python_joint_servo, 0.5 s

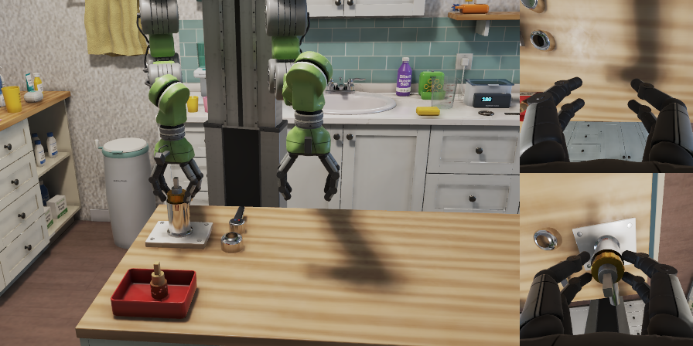R joints -29 -6 82 25 135 126 -109, 485 27 122, 0 0 -100, 6 -100 0, 45, tips 19 -30 146, 18 30 147, -18 31 146, -18 -31 146. L joints 21 5 79 26 124 142 25, 535 369 189, -1 0 -100, -20 98 0, 70, tips 19 43 147, 18 -43 147, -18 -43 147, -18 43 146. Torso joints 794. Base. Camera 1562 591 633, -89 -29 -36, -30 95 -2
right.servo_j([-0.506, -0.102, 1.437, 0.429, 2.365, 2.202, -1.905])
right.gripper.move(0.045)
right.move_thumb(0.019, -0.030, 0.146)
right.move_index(0.018, 0.030, 0.147)
right.move_middle(-0.018, 0.031, 0.146)
right.move_ring(-0.018, -0.031, 0.146)
left.servo_j([0.358, 0.091, 1.372, 0.452, 2.171, 2.479, 0.440])
left.gripper.move(0.070)
left.move_thumb(0.019, 0.043, 0.147)
left.move_index(0.018, -0.043, 0.147)
left.move_middle(-0.018, -0.043, 0.147)
left.move_ring(-0.018, 0.043, 0.146)
torso.move(0.794)
base.move(0.000, 0.000, 0.000)

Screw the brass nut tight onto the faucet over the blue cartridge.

right.servo_j([-0.507, -0.110, 1.507, 0.342, 2.391, 2.158, -2.883])
right.gripper.move(0.037)
right.move_thumb(0.019, -0.026, 0.146)
right.move_index(0.018, 0.025, 0.147)
right.move_middle(-0.018, 0.026, 0.146)
right.move_ring(-0.018, -0.027, 0.146)
left.servo_j([0.358, 0.093, 1.381, 0.445, 2.164, 2.487, 0.434])
torso.move(0.790)
